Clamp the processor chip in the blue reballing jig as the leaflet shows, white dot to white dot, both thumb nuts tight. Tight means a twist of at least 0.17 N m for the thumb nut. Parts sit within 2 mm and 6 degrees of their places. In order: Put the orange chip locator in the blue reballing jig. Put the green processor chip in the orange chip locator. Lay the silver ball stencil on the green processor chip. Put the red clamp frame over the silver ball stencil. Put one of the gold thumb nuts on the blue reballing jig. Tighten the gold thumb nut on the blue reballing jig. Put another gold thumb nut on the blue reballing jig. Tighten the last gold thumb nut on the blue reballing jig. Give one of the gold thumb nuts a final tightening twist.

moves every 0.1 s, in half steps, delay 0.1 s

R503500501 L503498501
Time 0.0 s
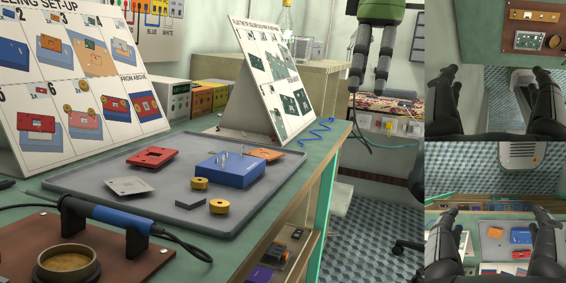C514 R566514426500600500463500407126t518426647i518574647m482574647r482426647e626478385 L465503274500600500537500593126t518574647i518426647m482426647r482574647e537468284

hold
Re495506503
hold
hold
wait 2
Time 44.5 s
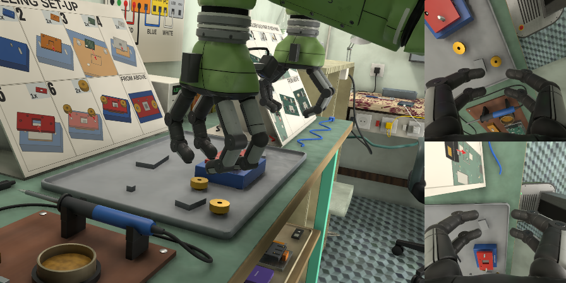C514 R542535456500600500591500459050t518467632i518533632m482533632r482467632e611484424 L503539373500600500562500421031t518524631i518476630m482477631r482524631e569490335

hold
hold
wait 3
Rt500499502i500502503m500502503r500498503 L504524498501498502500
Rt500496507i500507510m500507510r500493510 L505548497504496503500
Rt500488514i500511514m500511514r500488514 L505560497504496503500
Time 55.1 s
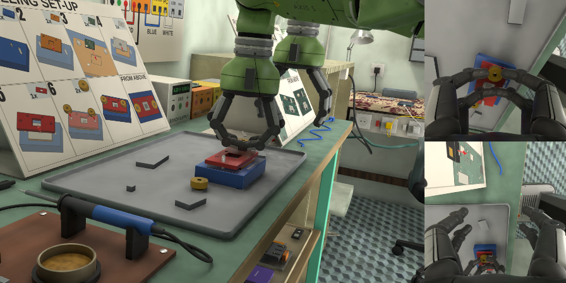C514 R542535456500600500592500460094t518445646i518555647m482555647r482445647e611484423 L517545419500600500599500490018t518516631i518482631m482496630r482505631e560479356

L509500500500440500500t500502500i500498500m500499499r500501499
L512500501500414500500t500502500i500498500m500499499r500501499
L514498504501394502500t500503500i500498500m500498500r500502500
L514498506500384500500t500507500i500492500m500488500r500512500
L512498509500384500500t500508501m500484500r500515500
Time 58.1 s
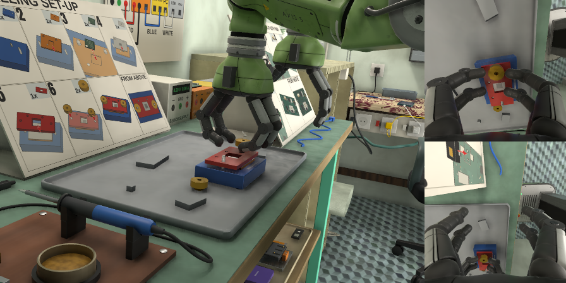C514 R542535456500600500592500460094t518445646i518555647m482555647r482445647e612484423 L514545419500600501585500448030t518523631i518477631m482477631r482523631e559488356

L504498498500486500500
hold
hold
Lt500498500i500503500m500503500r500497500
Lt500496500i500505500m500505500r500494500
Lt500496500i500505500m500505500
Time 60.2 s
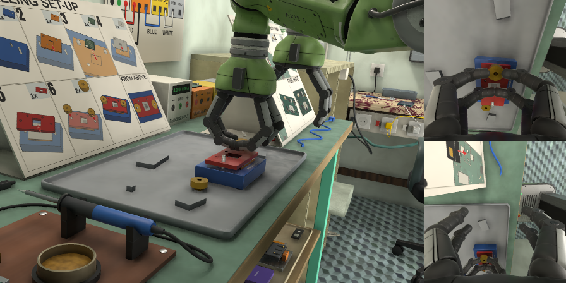C514 R542535456500600500592500460094t518445646i518555647m482555647r482445647e612484423 L515545419500600500593500464017t519517630i518483630m482494630r482505630e560489356

L492498502500558500500
L489498506500588500500
L490498510500606500500
L491500514500616500500
L494500514500616500500
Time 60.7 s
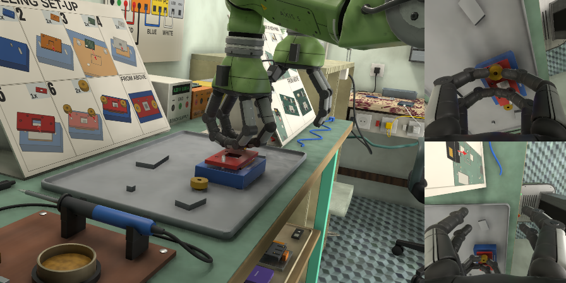C514 R542535456500600500591500460094t518445646i518555647m482555647r482445647e612484423 L513545421500600500558500418017t519516631i518483630m482493630r482505630e558487358

L498498517501616502500
L502500517500616500500
L506500515500616500500
L509498513502618499500
L513500511500618500500
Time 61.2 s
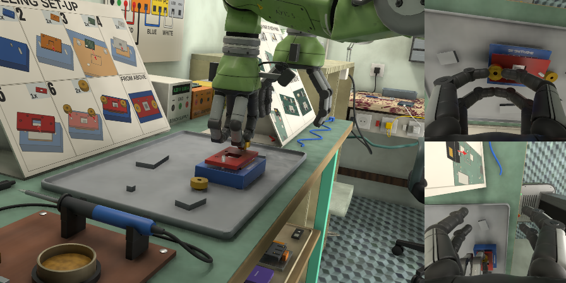C514 R542535456500600500592500460094t518445646i518555647m482555647r482445647e612484423 L513545425500600500457500410017t519516630i518483630m482493630r482505630e556485362

L516500509500618500500
L516500505500616500500
L519500501500616500500
L519500497500616500500
L519500492500618500500
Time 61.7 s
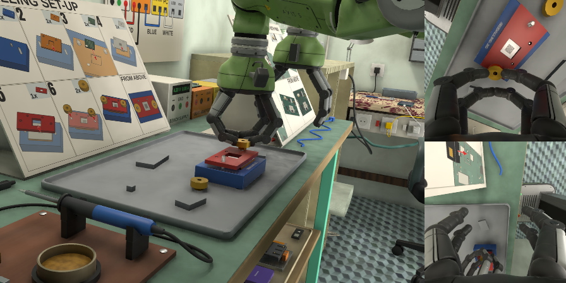C514 R542535456500600500591500460094t518445646i518555647m482555647r482445647e612484423 L517545428500600499400500493016t519516631i518483631m482493630r482505630e557483363

L517500489500618500500
L515500485500618500500
L512500484500618500500
L508500482502616499500
L505500479502616499500
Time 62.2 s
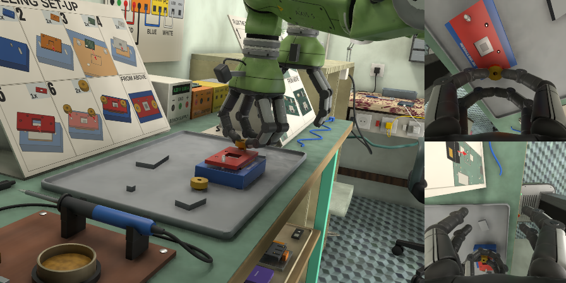C514 R542535456500600500591500460094t518445646i518555647m482555647r482445647e612484423 L521545426500600499446500584016t519516630i518483631m482493630r482505630e560483360

L500500479500616500500
L498500479500616500500
L494500480500616500500
L491500482500618500500
L487500484500618500500
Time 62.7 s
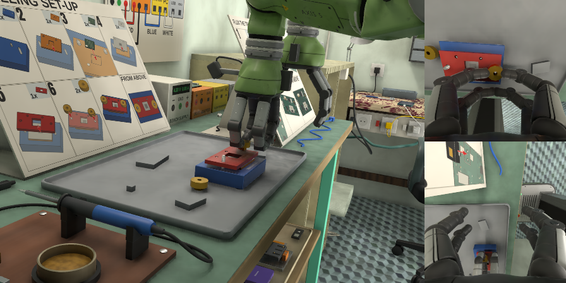C514 R542535456500600500592500460094t518445646i518555647m482555647r482445647e611484424 L521545421500600500547500588016t519516630i518483631m482493630r482505630e562483356

L484500488500616500500
L484500491500612500500
L484500495500596500500
L487500498500572500500
L493500499500540500500
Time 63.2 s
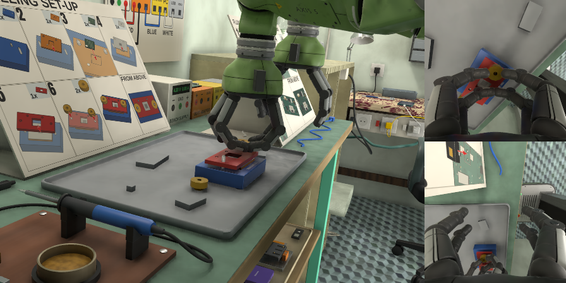C514 R542535456500600500592500460094t518445646i518555647m482555647r482445647e611484424 L517545419500600500600500508016t519516631i518483630m482493630r482505630e561480355

hold
L499500498500502500500
hold
hold
L499500498500494500500t500488493i500518490m500516489r500483489
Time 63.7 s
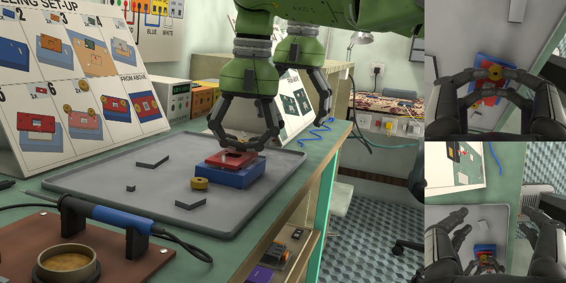C514 R542535456500600500592500460094t518445646i518555647m482555647r482445647e611484424 L516545419500600500599500489016t519516631i518483630m482493630r482505630e560480355

L502500499500488500500t500496498i500507498m500506497r500494497
L504500500500466500500t500501500i500500501m500499500r500501500
L509500500500442500500t500501500i500499500
L514500501498414501500t500501500i500498500m500498500r500502500
L516500505498394501500t500501500i500497500m500498500r500502500
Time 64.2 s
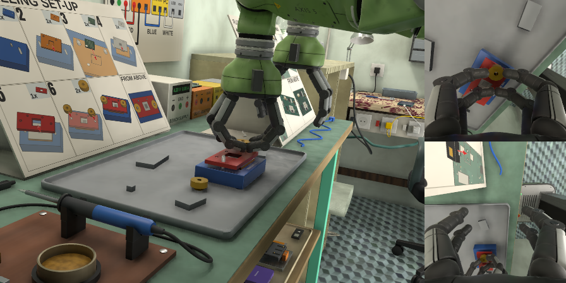C514 R542535456500600500592500460094t518445646i518555647m482555647r482445647e611484424 L518545419500600500598500520020t519519631i518482631m482492630r482506631e561480355

L516498509500384500500t500505500i500494500m500493500r500507500
L515498510500382500500t500509500i500490499m500486500r500516500
L511498512500382500500t500506499i500494499
L508498514500384500500t500500499i500499499
L504498516500384500500t500497500i500503500
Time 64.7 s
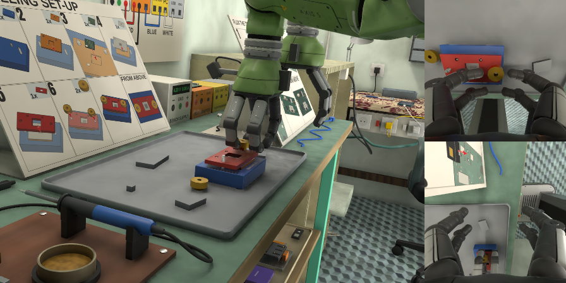C514 R542535456500600500592500460094t518445646i518555647m482555647r482445647e611484423 L521545422500600500532500595037t519526631i518474630m482479630r482521631e562483356

L501498515500384500500
L497498515500382500500
L494498514501384502500i500501500
L491498512501384502500
L489498508500384500500
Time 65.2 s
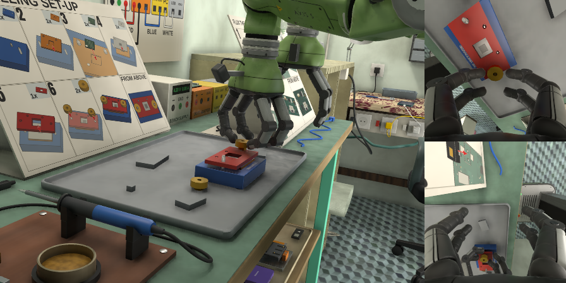C514 R542535456500600500592500460094t518445646i518555647m482555647r482445647e612484423 L520545426500600500433500574031t519523631i518477630m482477631r482523631e560483360

L485498506502382499500
L483498502500382500500
L484498500500384500500
L484498495500384500500
L485500492500384500500
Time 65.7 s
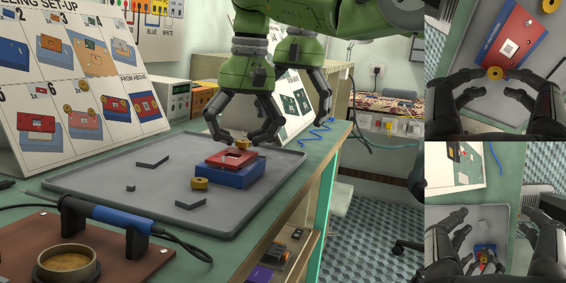C514 R542535456500600500592500460094t518445646i518555647m482555647r482445647e612484423 L515545427501600500406501467031t519523631i518477630m482477631r482523631e557484363

L487498489501384502500
L490498485501384502500
L492498481500384500500
L495498482500382500500
L499498480500384500500
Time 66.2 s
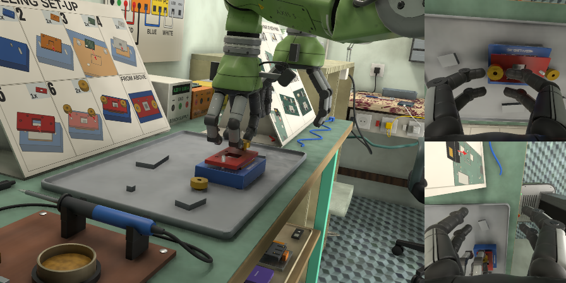C514 R542535456500600500592500460094t518445646i518555647m482555647r482445647e612484423 L513545424500600500472500404031t519523631i518477630m482477631r482523631e557485361

L503500480500384500500
L506500481500384500500
L509498484501382502500
L512498484501386502500
L512500489500406500500
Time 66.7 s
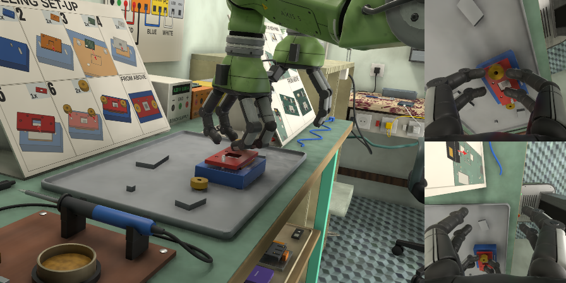C514 R542535456500600500592500460094t518445646i518555647m482555647r482445647e612484423 L514545420499600500571501429031t519523631i518477630m482477631r482523631e558488358

L510500493500430500500
L507498496500460500500
L505500497500484500500
hold
hold
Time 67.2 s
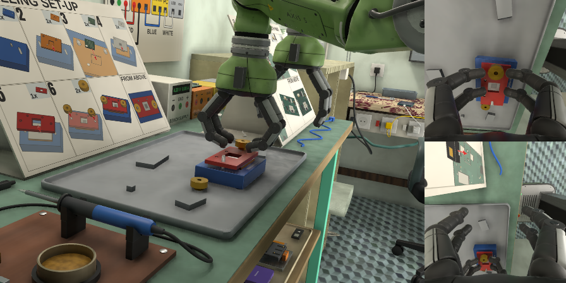C514 R542535456500600500592500460094t518445646i518555647m482555647r482445647e612484423 L515545419499600500594501466031t519523631i518477630m482477631r482523631e560489356

Lt500497500i500503500m500503500r500497500
Lt500495500i500505500m500505500r500495500
Li500505500m500505500r500495500
Lt500497500i500505500m500505500r500495500
Lt500502500i500505500m500505500r500495500
Li500499500m500505500r500495500
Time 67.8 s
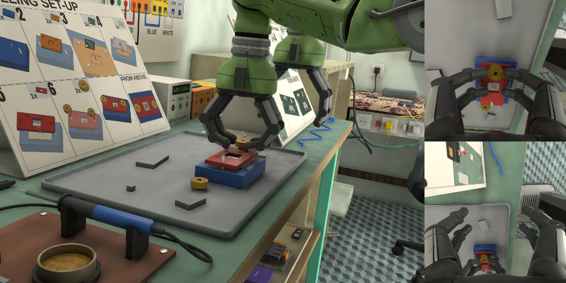C514 R542535456500600500592500460094t518445646i518555647m482555647r482445647e612484423 L515545419499600500594501466022t519519631i518481631m482482631r482518631e560489356

Li500499500m500505500r500495500
Lm500505500r500495500
L501498497m500505500r500495500
Lm500505500r500495500
Lm500505500r500495500
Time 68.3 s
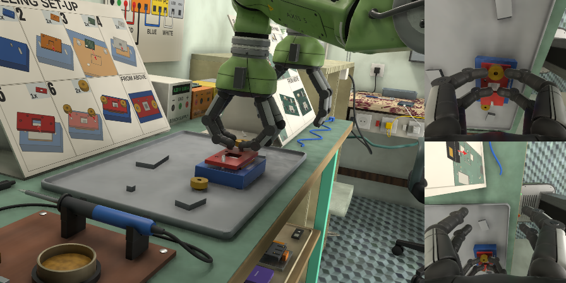C514 R542535456500600500592500460094t518445646i518555647m482555647r482445647e612484423 L515545419499600500594501466024t519521631i518481631m482490631r482510631e560489356

Lt500497499i500501499m500501499r500499499
Lt500491497i500510496m500508495r500492495
Lt500495500i500503500m500503500r500497500
Lt500496499i500504499m500503499r500496499
Lt500490495i500512493m500511493r500489493
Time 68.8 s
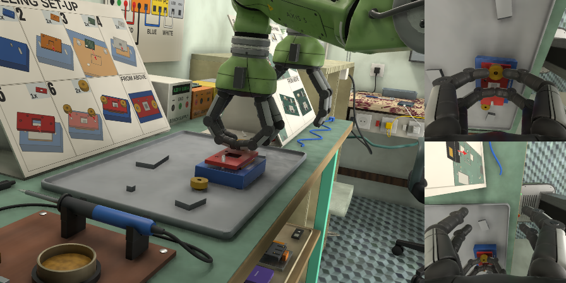C514 R542535456500600500592500460094t518445646i518555647m482555647r482445647e612484423 L515545419499600500594501466020t519518631i518482631m482494631r482507631e560489356

Lt500485491i500520487m500519485r500481485
Lt500485491i500521487m500520485r500480485
L500500500500504500500t499484491i500523487m500521485r500479485
L496500502500530500500
L493500504500558500500
L489500506500586500500
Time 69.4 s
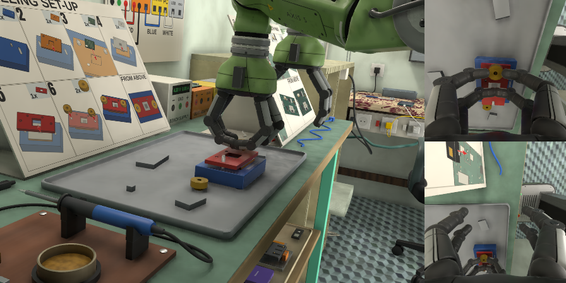C514 R542535456500600500592500460094t518445646i518555647m482555647r482445647e611484423 L515545419499600500591501458018t518517630i518483630m482495629r482505630e560489356

L489500508500606500500
L489500513500616500500
L492500515500618500500
L497500515500618500500
L500500516500616500500
